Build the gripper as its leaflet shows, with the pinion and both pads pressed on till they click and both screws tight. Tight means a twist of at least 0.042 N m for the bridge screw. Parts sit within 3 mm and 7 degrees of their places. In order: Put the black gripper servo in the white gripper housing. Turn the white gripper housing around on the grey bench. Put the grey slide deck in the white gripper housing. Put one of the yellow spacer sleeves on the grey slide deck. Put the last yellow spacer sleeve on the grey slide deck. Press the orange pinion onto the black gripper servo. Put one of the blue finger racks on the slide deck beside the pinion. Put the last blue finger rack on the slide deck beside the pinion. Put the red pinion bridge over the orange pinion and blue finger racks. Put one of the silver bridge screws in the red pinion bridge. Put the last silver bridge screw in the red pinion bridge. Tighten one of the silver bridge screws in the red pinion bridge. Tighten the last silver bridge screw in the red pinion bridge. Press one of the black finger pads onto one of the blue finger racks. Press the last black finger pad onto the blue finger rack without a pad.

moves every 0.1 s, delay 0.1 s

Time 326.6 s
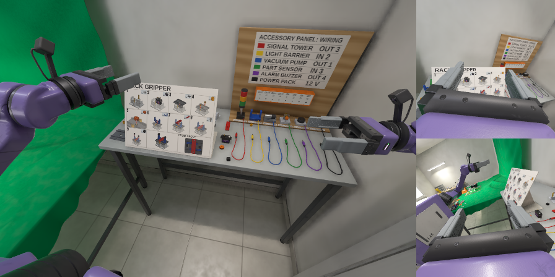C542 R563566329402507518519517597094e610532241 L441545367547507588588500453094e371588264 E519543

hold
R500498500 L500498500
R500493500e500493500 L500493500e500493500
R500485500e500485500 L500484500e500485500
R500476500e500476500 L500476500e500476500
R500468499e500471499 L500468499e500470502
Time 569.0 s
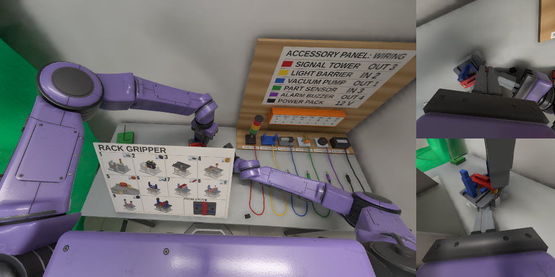C557 R495669336424542549554500584000e606620269 L496657346501600500581499441006e435556311 E501558

L503500496500574500500
L502500495500577500500e500500500
L501500494500579500500e498498499
L500500494500579500500e498498499
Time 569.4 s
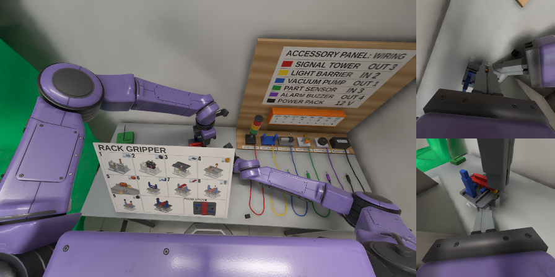C557 R495669336424542549554500584000e606620269 L497657345500600500529500404006e434557311 E501558

L499500494500576499500e497500500
L499500496500556500500
hold
L500500499500515500500
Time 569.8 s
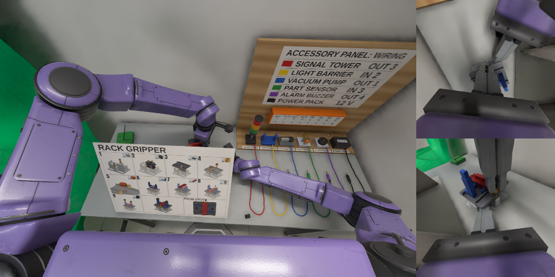C557 R495668336424542549554500584000e606619269 L497657343500600500448500415006e434556311 E501558

hold
hold
L500500500
hold
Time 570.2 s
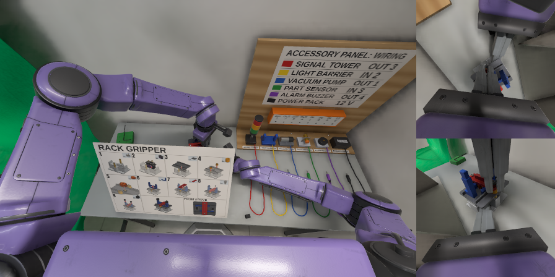C557 R495669336424542549554500584000e606619269 L497657343500600500441500419006e434556311 E501558

L500500500499496500514
L501500502499476500506
L501500503499454500500
L501501505500435500500
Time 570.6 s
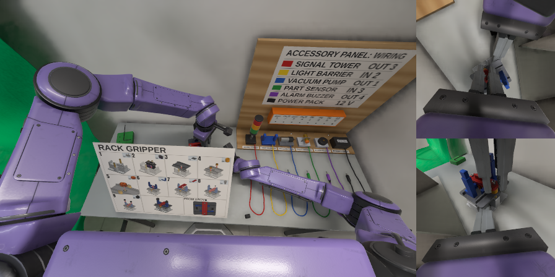C557 R495669336424542549554500584000e606619269 L497657343500600499457500410012e434556311 E501558

L500501506500426500500
L499500507500422500500e504498500
L498500507500421500500
L497500507500421501500
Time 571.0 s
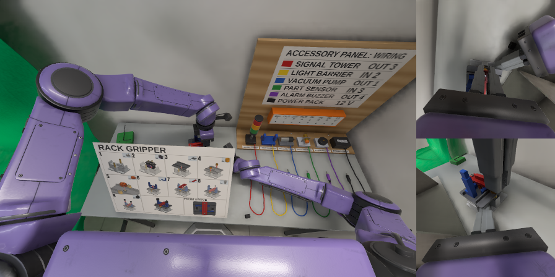C557 R495669336424542549554500584000e606619269 L497657345501600499524499403012e434557311 E501558

L497500506500425501500
L497500504500444500500
L498500502500470500488
L500500500500508500500
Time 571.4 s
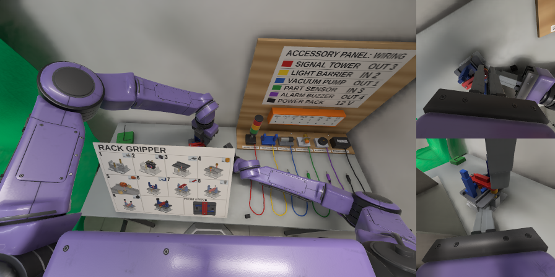C557 R495669336424542549554500584000e606619269 L496657346500600500584499446007e435556311 E501558

L502500498500541500500
L503500497500563500500
L503500496500574500500e500500500
L502500495500578499500
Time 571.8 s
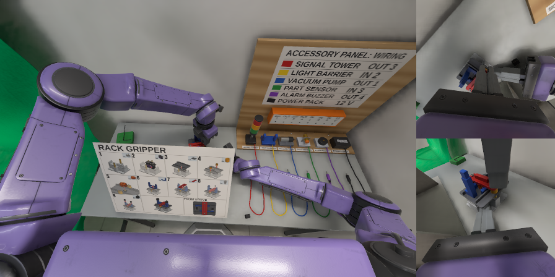C557 R495669336424542549554500584000e606619269 L496657345500600500556500417006e435556311 E501558

L501500494500579499500
L500500494500579499500
L499500494500575500500
L498500496500556500500
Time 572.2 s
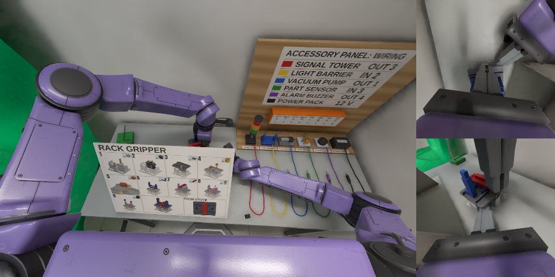C557 R495669336424542549554500584000e606620269 L497657343501600500467500405006e433557311 E501558

L499500498500530500514
L500500501499492500506
L501500503499459500500e505499500
L501501505499437500500
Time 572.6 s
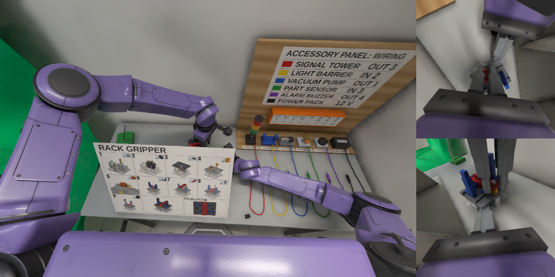C557 R495669336424542549554500584000e606620269 L497657343501600500457500410012e433557312 E501558

L501501506500426501500
L500501507500422501500
L498500507500421501500
L497500506500421500500e502498500
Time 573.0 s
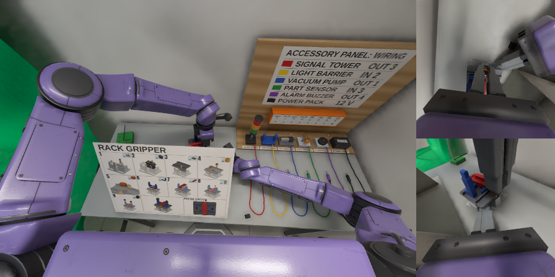C557 R495669336424542549554500584000e606619269 L497657345500600500534500406012e435557311 E501558

L496500505500425500500e501496499
L497500504500444500500
L498500502500470500488
L501500500500508500500
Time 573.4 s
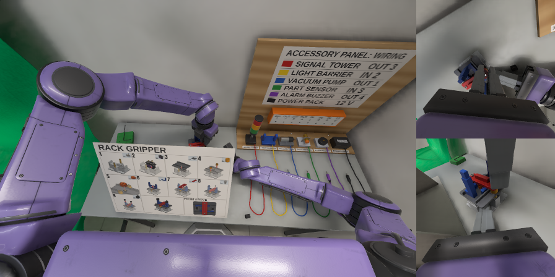C557 R495668336424542549554500584000e606619269 L496657346500600500584500446006e435556311 E501558

L502500499500541500500
L503500497500563500500
L503500496500574499500
L502500495500577499500
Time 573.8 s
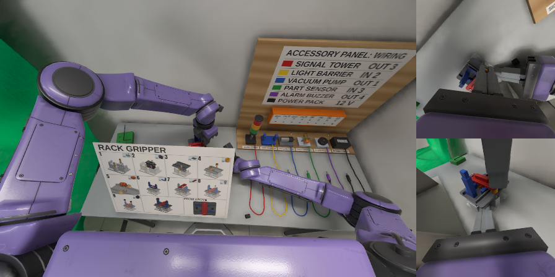C557 R495668336424542549554500584000e606619269 L496657345500600500556500417006e435556311 E501558

L501500494500579499500
L500500494500579500500e499499500
L499500494500576500500e497497499
L499500496500556500500
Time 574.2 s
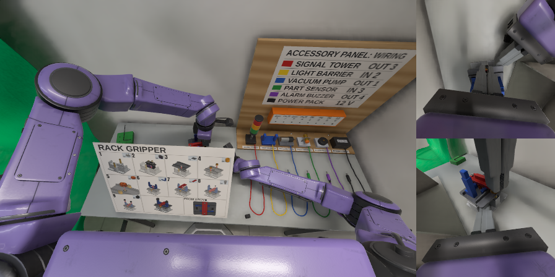C557 R495669336424542549554500584000e606619269 L497657343500600500467500405006e434556311 E501558

L499500498499530500515
L501500500499491500506
L501500503499459500500
L502501505500437500500
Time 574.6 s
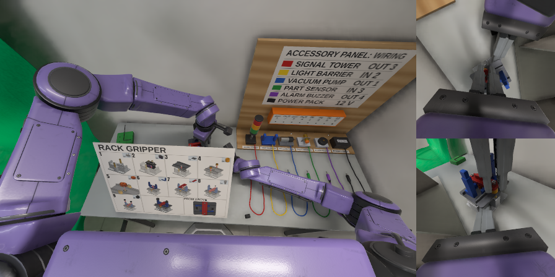C557 R495669336424542549554500584000e606619269 L497657343500600500451500413012e433556311 E501558

L501501506500426500500
L500501507500422500500e505498500
L498500507500421500500
L496500506500421501500
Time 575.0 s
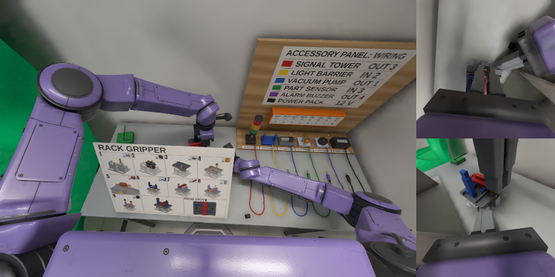C557 R495669336424542549554500584000e606620269 L497657345501600500524500403012e434557311 E501558

L496500505500425500500
L497500504500444500500
L498500503500470500488
L500500501500508500500
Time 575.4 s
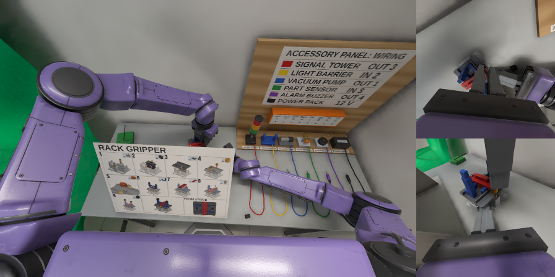C557 R495669336424542549554500584000e606620269 L496657346501600500584499446006e435556311 E501558

L502500499500541500500
L503500497500563500500
L503500496500574500500
L502500495500578500500e500500500
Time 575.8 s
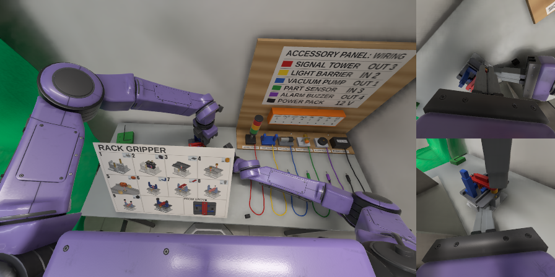C557 R495669336424542549554500584000e606620269 L496657345500600500548500412006e434557312 E501558

L501500494500579499500e499499500
L500500494500579499500
L499500494500575500500
L499500496500556500500
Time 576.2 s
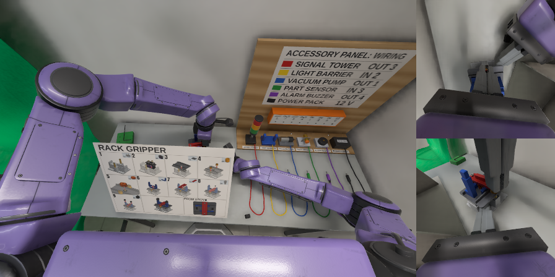C557 R495669336424542549554500584000e606619269 L497657343501600500467500405006e434556311 E501558

L499500497
L500500499499515500500
L500500499
hold
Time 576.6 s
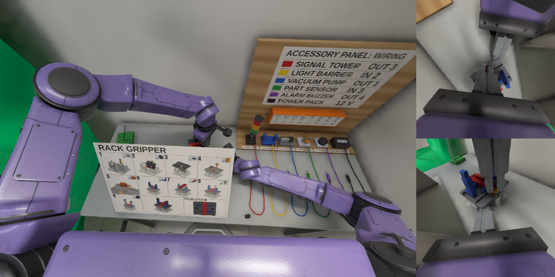C557 R495669336424542549554500584000e606620269 L496657343500600500442500419006e433556311 E501558

hold
hold
L501500501500477500514
L502500503500453500506
L501500505500433500500
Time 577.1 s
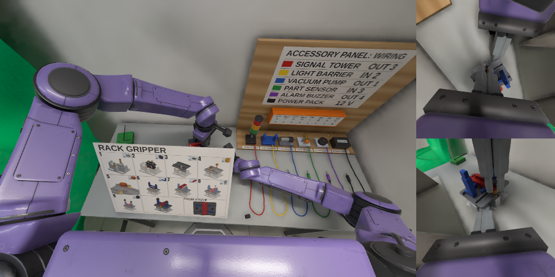C557 R495669336424542549554500584000e606620269 L497657343500600500444500417014e433557311 E501558

L501500507499425500500e505499500
L499501507499422500500
L498500507499421500500
L497500506500421501500
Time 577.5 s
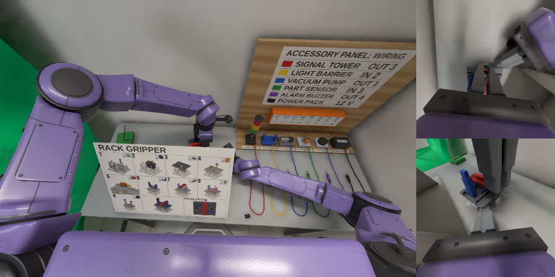C557 R495669336424542549554500584000e606620269 L497657344501600500514499401012e434557311 E501558

L496500506500425501500
L497500504500444501500
L498501503500470500489
L501500500500508500500
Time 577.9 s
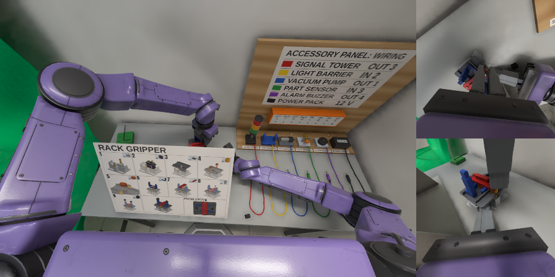C557 R495669336424542549554500584000e606620269 L496657346500600499582499443008e435556311 E501558

L502501499500541500500
L503501497500563500500
L503501496500574499500e500500500
L502500495500577499500
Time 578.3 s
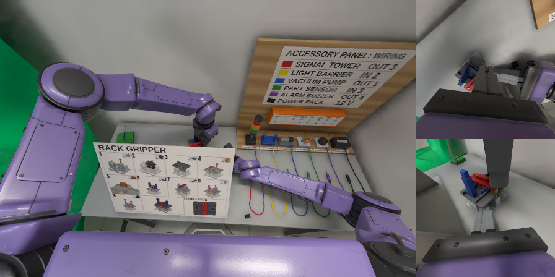C557 R495669336424542549554500584000e606620269 L496657346500600500556500417006e435557312 E501558

L501500494500579499500
L500500494500579499500
L499500494500576500500
L499500496500556500500
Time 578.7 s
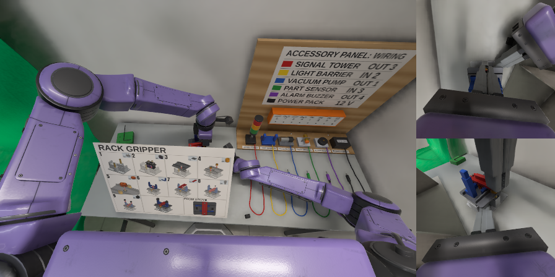C557 R495669336424542549554500584000e606620269 L497657344500600500477500403006e434557311 E501558

L499500498500530500515
L500500500499492500506
L501500503499459500500
L501501505499437500500e505499500
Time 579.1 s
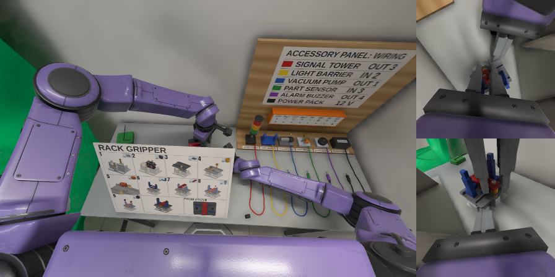C557 R495669336424542549554500584000e606620269 L497657343500600500446500416019e433557311 E501558

L501501507500426500500
L500500507500422500500
L498500507500421501500
L497500506500421500500
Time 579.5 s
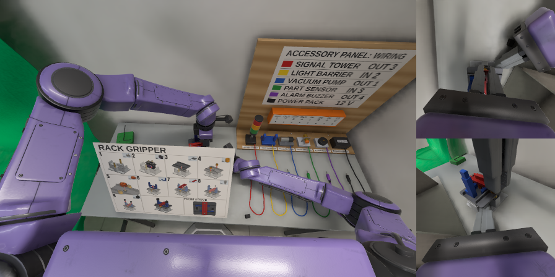C557 R495669336424542549554500584000e606620269 L497657345501600500524500403012e434557311 E501558

L496501505500424500500
L497500504500444500500
L498500502500470500488
L501500500500508500500
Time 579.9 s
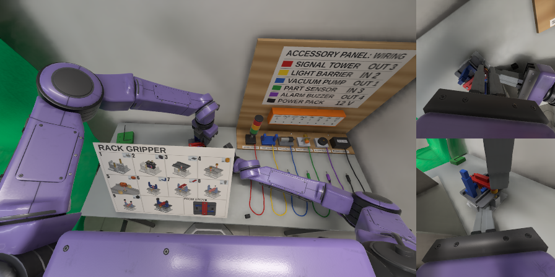C557 R495669336424542549554500584000e606620269 L496657346501600500580499440012e434557311 E501558

L503500498500541500500e503499500
L503501497500563500500
L503500495500574500500
L502500494500578500500
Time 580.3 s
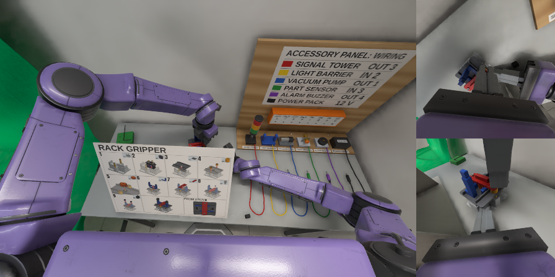C557 R495669336424542549554500584000e606620269 L496657346500600500564500423006e435556311 E501558

L501500494500579500500
L500500494500579500500
L499501494499575500500
L499500496499556500500
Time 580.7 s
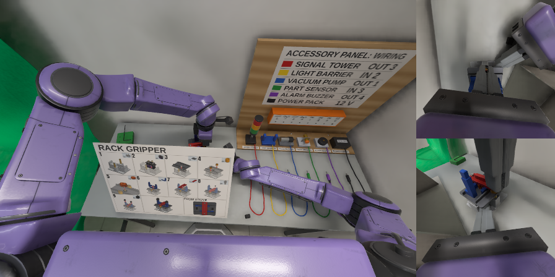C557 R495669336424542549554500584000e606620269 L497657344500600500487500401006e434557311 E501558

L499500497499530500514
L501500500499492500506e502497499
L501500503500459500500
L502500506500437500500
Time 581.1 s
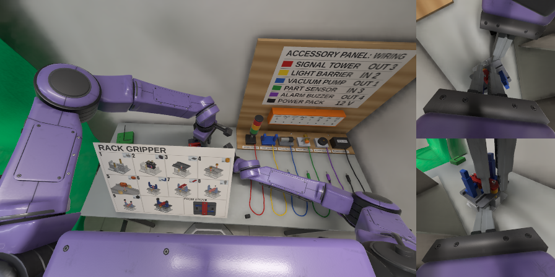C557 R495669336424542549554500584000e606620269 L496657343500600500447500415012e433557311 E501558

L501501507500426500500
L499501507500422500500
L498501507500421500500
L496500506500421500500e502498500
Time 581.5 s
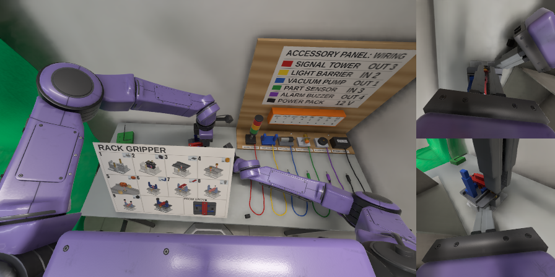C557 R495669336424542549554500584000e606619269 L497657345500600500524500403012e434557311 E501558

L496500505500425500500e502498500
L497500504500444500500e501496499
L499500502500470500489
L501500501500508500500
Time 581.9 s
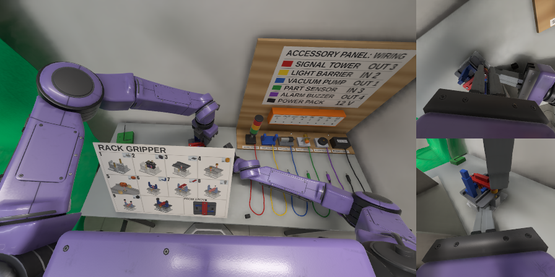C557 R495669336424542549554500584000e606619269 L496657346500600500580500439012e435556311 E501558

L502500498500541500500
L503500497500563500500
L503500495500574500500
L502500495500577500500
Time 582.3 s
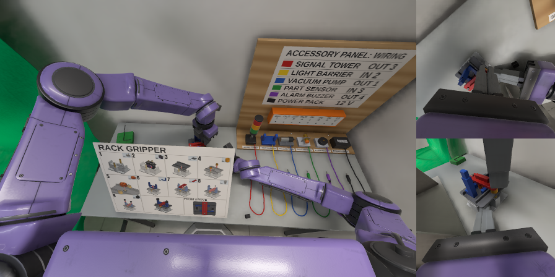C557 R495669336424542549554500584000e606619269 L496657346500600500564500423006e435556311 E501558

L501500494500579499500
L500500494499579499500e497500500
L499500494499576500500e497498499
L499500495500556500500e498497499
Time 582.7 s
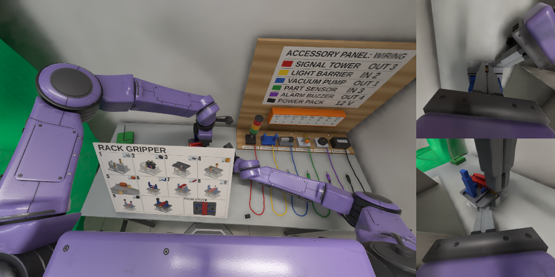C557 R495669336424542549554500584000e606619269 L497657344500600500487500401006e434557311 E501558

L499500497500533500500
hold
hold
L500500500499502500500
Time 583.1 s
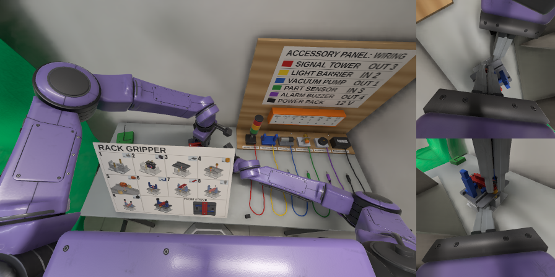C557 R495668336424542549554500584000e606619269 L496657343500600500443500418006e433556311 E501558

hold
hold
hold
L501500501500477500514
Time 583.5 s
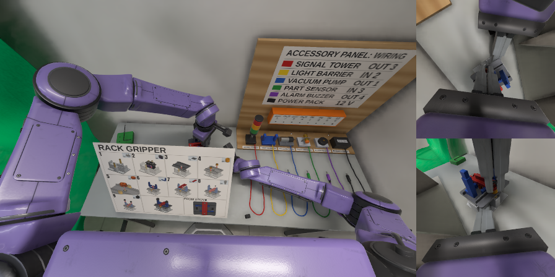C557 R495669336424542549554500584000e606619269 L496657343501600500441500419006e433556311 E501558

L502500503500453500506
L501500505500433500500
L501501507500425500500
L499501507500422501500e504499500
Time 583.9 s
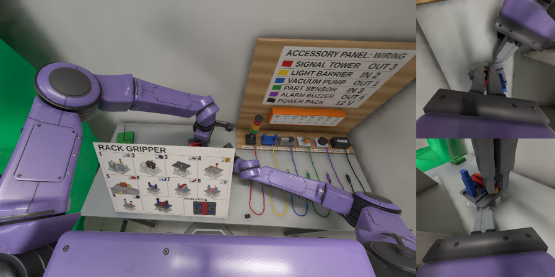C557 R495669336424542549554500584000e606619269 L497657344501600500483500401012e434557312 E501558

L498500507499421501500e504499500
L497500506499421500500e502496499
L496500506500425500500
L497500504500444500500
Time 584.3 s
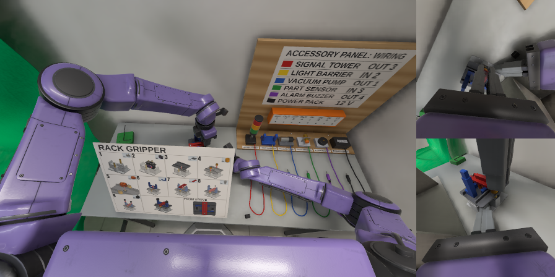C557 R495669336424542549554500584000e606620269 L496657345500600499553499415012e435557311 E501558

L498500503500470500488
L501500500500508500500
L502500498500541500500
L503500497500563500500
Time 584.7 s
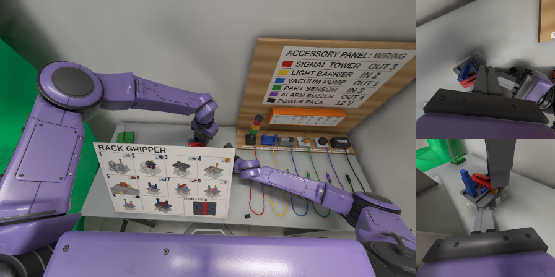C557 R495669336424542549554500584000e606619269 L496657346501600499584499445006e435556311 E501558

L503500495500574500500
L502500494500577499500
L501500494500579499500
L500500494500579499500e497500500
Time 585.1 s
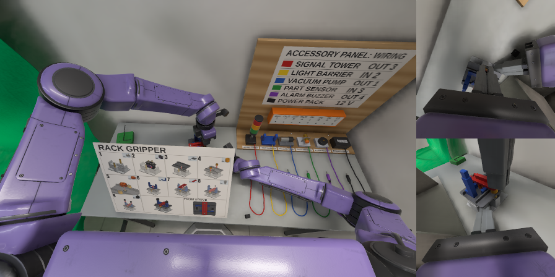C557 R495669336424542549554500584000e606619269 L497657345500600500518500402006e434557311 E501558

L499500494500576500500e498497499
L499500495500556500500
L499500497500530500514
L500500500499491500506
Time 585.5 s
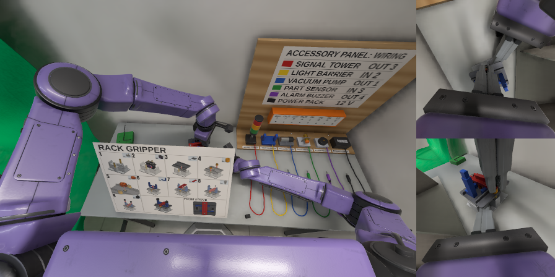C557 R495668336424542549554500584000e606619269 L497657343500600500448500415006e433556311 E501558

L501500503499459500500
L501501506499437500500
L501501507499426500500
L500501507500422500500
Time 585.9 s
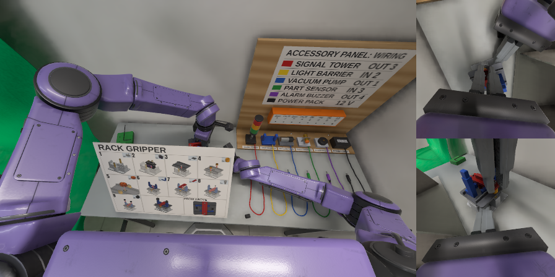C557 R495668336424542549554500584000e606619269 L497657344500600500473500404012e434556311 E501558

L498500507500421501500e504498500
L497500506500421501500e503496499
L496500505500425501500e502496499
L497500504500444500500e501496499
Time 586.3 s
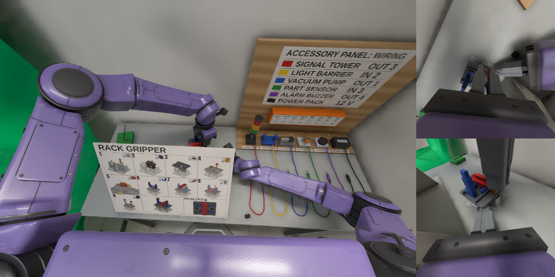C557 R495669336424542549554500584000e606620269 L496657346500600500561500421012e435556311 E501558

L498500502500470500489e500499500
L500500501500508500500
L502501498500541500500
L503500497500563500500
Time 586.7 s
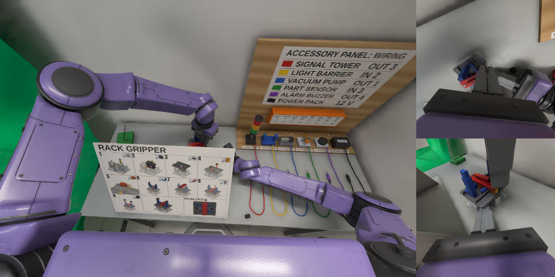C557 R495669336424542549554500584000e606619269 L496657346500600500584499445006e435556311 E501558

L503500496500574499500
L502500495500578499500
L501500494500579499500e499499500
L500500494500579499500
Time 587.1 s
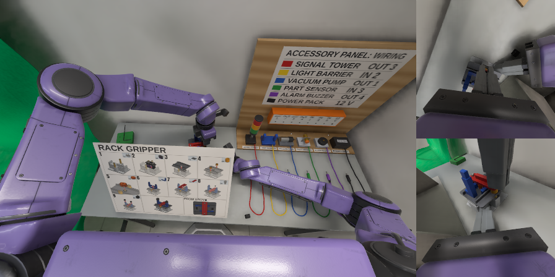C557 R495669336424542549554500584000e606619269 L497657345500600500528500404006e434557311 E501558

L499500494500575500500
L499500495500556500500
L499500497500530500515
L501501500499492500506
